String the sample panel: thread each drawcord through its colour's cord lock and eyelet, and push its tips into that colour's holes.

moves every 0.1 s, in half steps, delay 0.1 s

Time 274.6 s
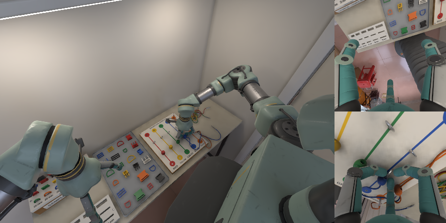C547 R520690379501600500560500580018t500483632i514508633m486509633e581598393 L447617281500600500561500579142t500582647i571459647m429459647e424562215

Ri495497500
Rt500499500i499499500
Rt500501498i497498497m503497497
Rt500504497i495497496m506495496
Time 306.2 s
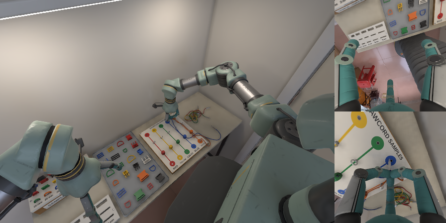C547 R501682404500600500542500591000t500492634i506505634m494504633e565594392 L447617281500600500561500579142t500582647i571459647m429459647e424562215

hold
R501498498
R501500498
hold
hold
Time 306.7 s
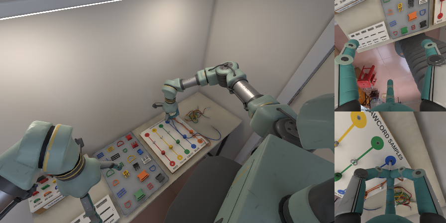C547 R501682404500600500542500591000t500492634i506505634m494504633e565594392 L447617281500600500561500579142t500582647i571459647m429459647e424562215

hold
hold
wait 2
R501498498
hold
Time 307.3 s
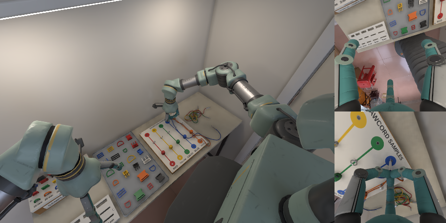C547 R501682404500600500542500591000t500492634i506505634m494504633e565594392 L447617281500600500561500579142t500582647i571459647m429459647e424562215

hold
hold
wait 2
R509494500
R517492501
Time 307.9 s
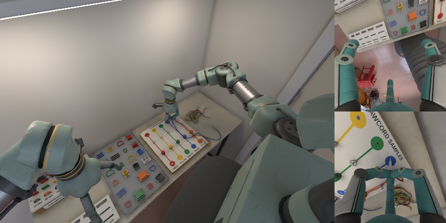C547 R501682404500600500542500591000t500492634i506505634m494504633e565594392 L447617281500600500561500579142t500582647i571459647m429459647e424562215

R522494501
R520500500
R516506498
R513510499
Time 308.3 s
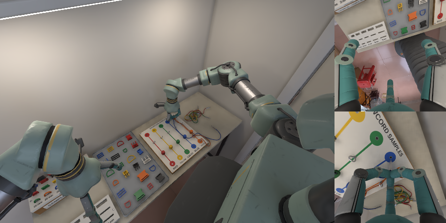C547 R503682405499600500542500591000t500492634i506505634m494504633e567594392 L447617281500600500561500579142t500582647i571459647m429459647e424562215

hold
hold
hold
hold
